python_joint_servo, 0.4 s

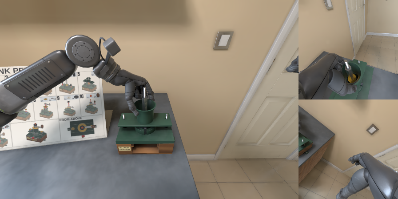R joints 158 62 -82 99 -78 111 -140, 400 -324 304, 0 0 -100, 100 0 0, 96, tips 15 -12 123, 21 106 124, 4 106 125, -13 107 122, -28 104 102. L joints 115 33 -70 91 109 -73 26, 515 16 157, -29 -30 -91, -71 70 0, 36, tips 16 -12 124, 15 -81 125, 6 -45 63, -10 -43 56, -22 -42 51. Torso joints 133. Base. Head 0 17. Camera 216 -1 367, 86 0 -52, 0 -100 0
right.servo_j([2.751, 1.087, -1.430, 1.735, -1.360, 1.935, -2.446])
right.gripper.move(0.096)
right.move_thumb(0.015, -0.012, 0.123)
right.move_index(0.021, 0.106, 0.124)
right.move_middle(0.004, 0.106, 0.125)
right.move_ring(-0.013, 0.107, 0.122)
right.move_little(-0.028, 0.104, 0.102)
left.servo_j([2.005, 0.582, -1.221, 1.589, 1.897, -1.269, 0.454])
left.gripper.move(0.036)
left.move_thumb(0.016, -0.012, 0.124)
left.move_index(0.015, -0.081, 0.125)
left.move_middle(0.006, -0.045, 0.063)
left.move_ring(-0.010, -0.043, 0.056)
left.move_little(-0.022, -0.042, 0.051)
torso.move(0.133)
base.move(0.000, 0.000, 0.000)
head.move(-0.001, 0.297)

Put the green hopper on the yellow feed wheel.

left.servo_j([2.005, 0.581, -1.221, 1.588, 1.897, -1.269, 0.454])
left.gripper.move(0.044)
left.move_thumb(0.016, -0.004, 0.124)
left.move_index(0.015, -0.089, 0.125)
left.move_middle(0.006, -0.045, 0.065)
left.move_ring(-0.011, -0.043, 0.057)
head.move(0.000, 0.299)
